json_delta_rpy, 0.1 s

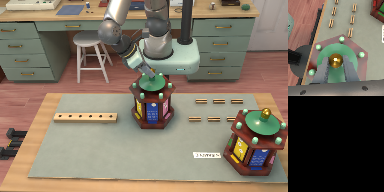R 431 -27 251, -15 56 -82, 97 26 0, 26. Camera 1188 8 820, -74 -6 -67, -5 100 -4

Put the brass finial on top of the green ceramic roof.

{"arm": {"grip": 0.40}}
